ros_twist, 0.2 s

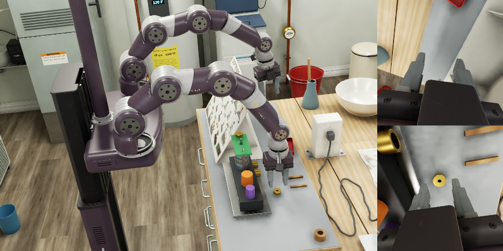R 530 -183 66, 0 0 -100, 100 1 0, 40. L 590 216 203, 12 0 -99, -98 -17 -12, 51. Base. Camera 221 -1419 1131, 1 84 -54, 99 -7 -9

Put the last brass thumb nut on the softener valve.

right_twist: {linear: {x: -0.006, y: -0.004, z: -0.092}, angular: {x: 0.00, y: 0.00, z: -0.02}}
right_gripper: {position: 0.040}
left_twist: {linear: {x: 0.000, y: 0.000, z: 0.000}, angular: {x: 0.00, y: 0.00, z: 0.00}}
left_gripper: {position: 0.051}
cmd_vel: {linear: {x: 0.000, y: 0.000}, angular: {z: 0.00}}
